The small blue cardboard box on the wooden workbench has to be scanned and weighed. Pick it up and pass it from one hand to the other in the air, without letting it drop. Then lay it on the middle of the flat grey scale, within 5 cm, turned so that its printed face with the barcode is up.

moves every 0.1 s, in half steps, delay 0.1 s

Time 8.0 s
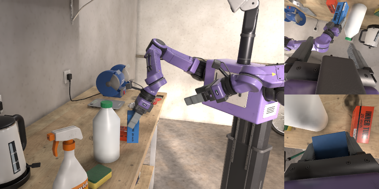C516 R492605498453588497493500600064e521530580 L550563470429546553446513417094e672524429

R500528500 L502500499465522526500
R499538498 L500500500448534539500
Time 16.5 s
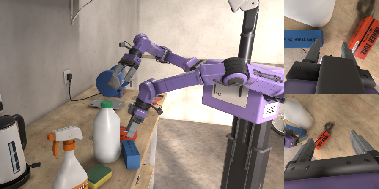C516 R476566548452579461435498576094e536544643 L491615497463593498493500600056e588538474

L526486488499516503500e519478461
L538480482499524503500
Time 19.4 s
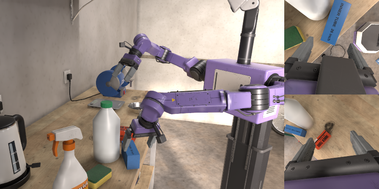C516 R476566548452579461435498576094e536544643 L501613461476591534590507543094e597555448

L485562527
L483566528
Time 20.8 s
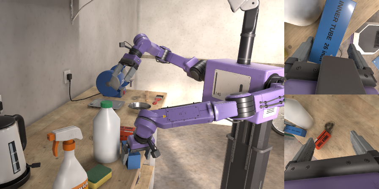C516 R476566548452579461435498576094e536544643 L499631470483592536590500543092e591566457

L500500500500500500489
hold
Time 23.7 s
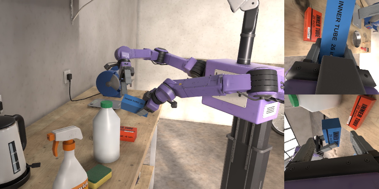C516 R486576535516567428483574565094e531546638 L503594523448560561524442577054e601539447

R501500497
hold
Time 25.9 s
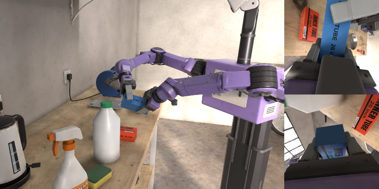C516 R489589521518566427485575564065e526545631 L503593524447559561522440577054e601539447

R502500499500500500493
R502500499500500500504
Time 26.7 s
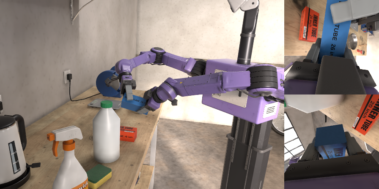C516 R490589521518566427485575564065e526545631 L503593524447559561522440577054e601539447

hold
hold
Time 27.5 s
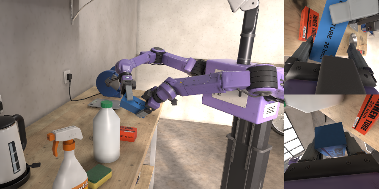C516 R490590521518566427485575564064e526545631 L503593524447559561522440577094e601539447

R494502519504494500500 L526472471
R489508538510488503500 L541456455
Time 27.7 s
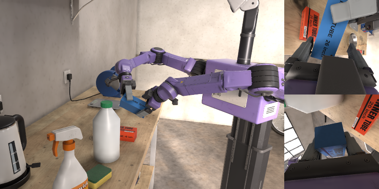C516 R489590521518566427485575564064e526545631 L504592522447559561522440577094e602538447

R480514565515480505500 L552444440
R472520590520474508500 L557438436
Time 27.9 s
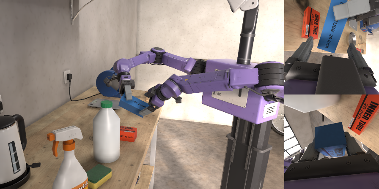C516 R488591525520569430481573566064e526545631 L508588518447559561522440577094e606536444

R463524608524470508500 L553442442500500500500
R459528618527468509500 L541454455
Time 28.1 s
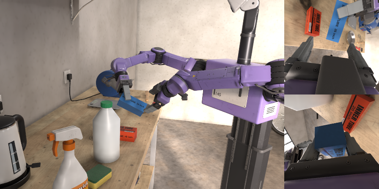C516 R485593533524573436474568568064e526545632 L513582512447559561522440577094e612533439

R456528621529466508500 L527470471
R456528623529466508500 L513486484
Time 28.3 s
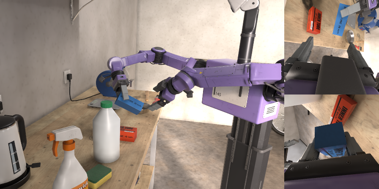C516 R481595544528579445465561571064e527545632 L517578508447558561522440577094e618531436

R456526621529464508500
R456526621529464510500
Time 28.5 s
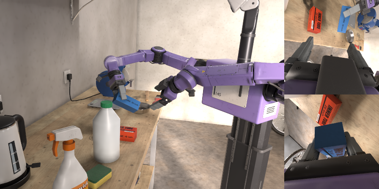C516 R477598555531584455456554571064e526544631 L518577507447559561522440577094e620530435

R456526623529464510500
R456526623529466510500 L502498499
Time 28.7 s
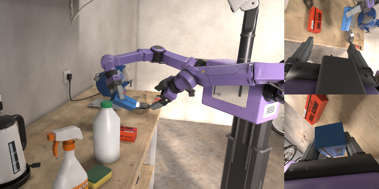C516 R473600566532589467446546570064e526543630 L518577507447559561522440577094e620531434

R454526624529466508500
R454524624529466510500
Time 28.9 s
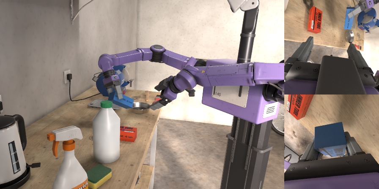C516 R469603577532592478437539568064e525542629 L518577507447559561522440577094e620531434

R453524624529464510500
R453524624529464510500
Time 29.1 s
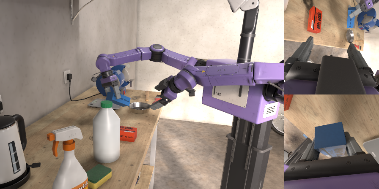C516 R465605588531594489429531564064e525541627 L518577507447559561522440577094e620531434

R453524624529464510500
R452524623529466510500
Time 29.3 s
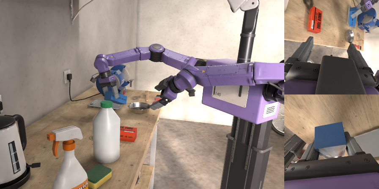C516 R461607599529596500422523558064e524540625 L518577507447559561522440577094e620531434

R450522623529466510500
R448522624529464510500
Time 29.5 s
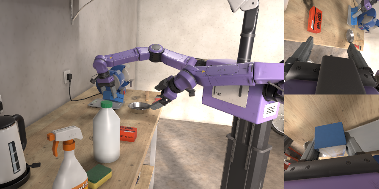C516 R455610612524596514414514549064e523541623 L518577507447559561522440577094e620531434

R450520619529466510500
R456518610527468509500
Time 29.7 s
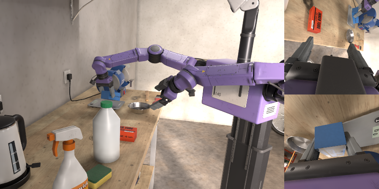C516 R451612623519595525409508540064e522543622 L518577507447559561522440577094e620530434

R463514591522474509500
R474510567517480506500
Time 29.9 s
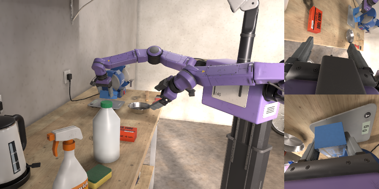C516 R448613630516594531406504534064e521543621 L518577507447559561522440577094e620530434

R484506542512488504500
R491502521 L502500499
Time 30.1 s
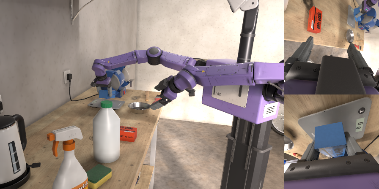C516 R446614636512592536404501529064e521545621 L518577507447559561522440577094e620531434

hold
hold
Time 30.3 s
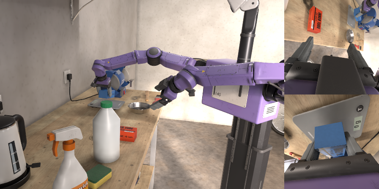C516 R445615637511592538404500528064e521545621 L518577507447559561522440577094e620531434

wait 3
R502496499
hold
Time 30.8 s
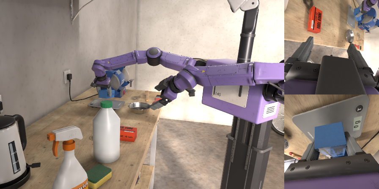C516 R445614637511592538404500528064e521545621 L518577507447559561522440577094e620531434

hold
hold
R503504501504500499500
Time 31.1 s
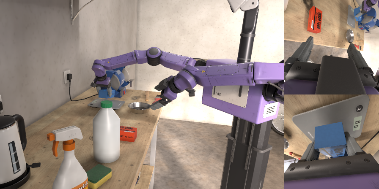C516 R445614637511592538404500528064e521545621 L518577507447559561522440577094e620531434

R503510501507498497500
R501524504515498494500
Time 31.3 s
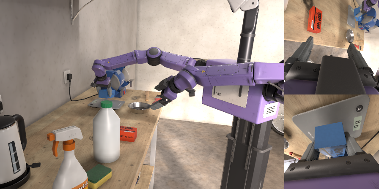C516 R445615637511592538404500528064e521545621 L518577507447559561522440577094e620531434

R501534504521498494500
R501542504525500493500
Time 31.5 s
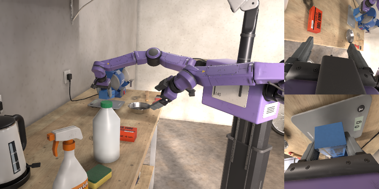C516 R445616638512590542404500527064e520546620 L518577507447559561522440577094e620531434

R501544504523500493500
R501538504516500496500
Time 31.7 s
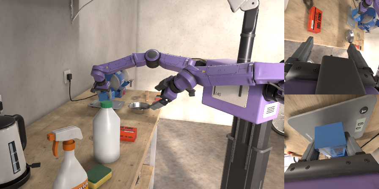C516 R445620638514586548404500527064e518549616 L518577507447559561522440577094e620530434

R503530501510500498500
R502520499
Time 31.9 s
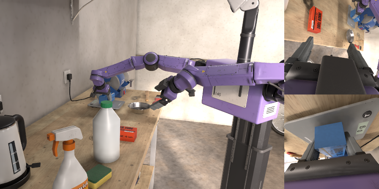C516 R445624638516583553404501527064e517553613 L518577507447559561522440577094e620530434

R502512499
hold
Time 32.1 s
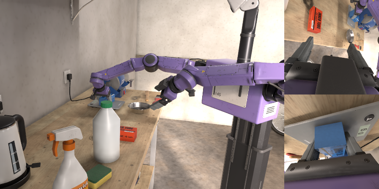C516 R445626638516582555404500527064e516554612 L518577507447559561522440577094e620530434

hold
hold
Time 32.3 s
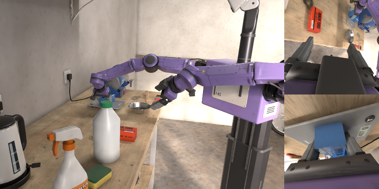C516 R445627638516582555404500527064e516555611 L518577507447559561522440577094e620530434

R500504500500500500531
hold
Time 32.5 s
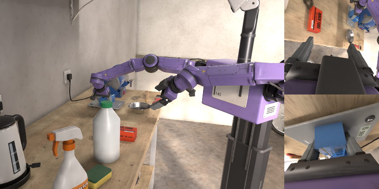C516 R445627638516582555404500527064e516555611 L518577507447559561522440577094e620530434

hold
hold
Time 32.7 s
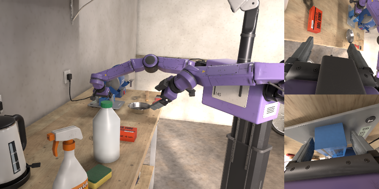C516 R445627638516582555404500527094e516555611 L518577507447559561522440577094e620531434

hold
R500498500
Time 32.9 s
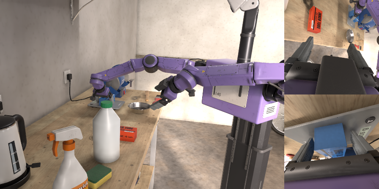C516 R445627638516582555404500527094e516555611 L518577507447559561522440577094e620531434

R499496498
R497488493
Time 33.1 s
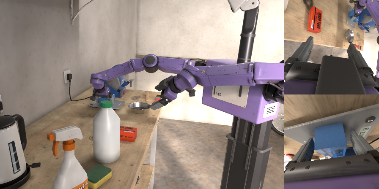C516 R445627638516582555404500527094e516555611 L518577507447559561522440577094e620531434

R496474484
R494456472
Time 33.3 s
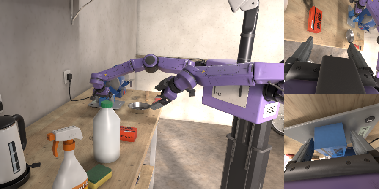C516 R445627638516582555404500527094e516555611 L518577507447559561522440577094e620531434

R494438462
R498422456
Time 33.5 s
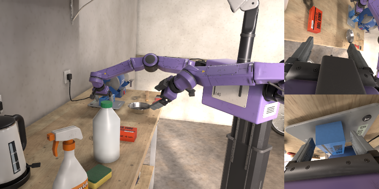C516 R445623636516582555404500527094e516553610 L518577507447559561522440577094e620531434

R503410456
R509410462
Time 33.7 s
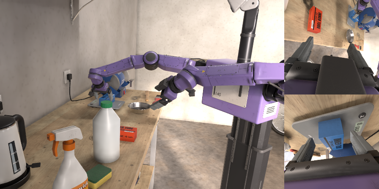C516 R444617632516582555404500527094e516549609 L518577507447559561522440577094e620531434

R513416467
R515434477
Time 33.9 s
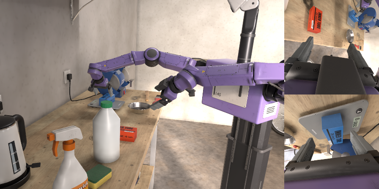C516 R445609628515582555404500527094e517544609 L518577507447559561522440577094e620531434

R511452485
R505474492
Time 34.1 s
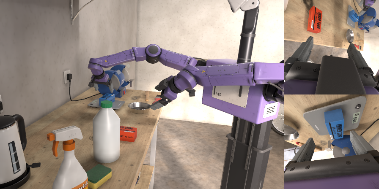C516 R446602626515582555404500527094e519539610 L518577507447559561522440577094e620531434

hold
hold
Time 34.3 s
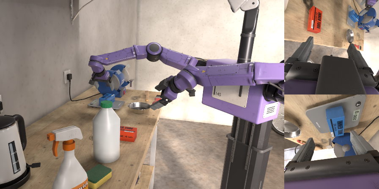C516 R447599625515582555404500527094e519537610 L518577507447559561522440577094e620531434

hold
hold
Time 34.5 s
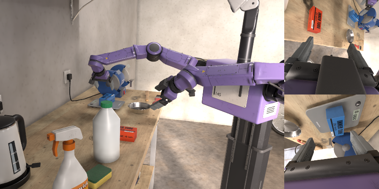C516 R447599625516582555404500527094e519537610 L518577507447559561522440577094e620531434

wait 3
R500502500
hold
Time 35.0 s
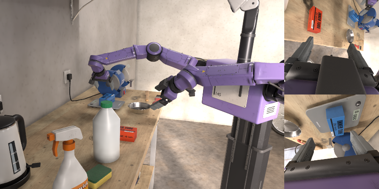C516 R447599625516582555404500527094e519537610 L518577507447559561522440577094e620531434

hold
hold
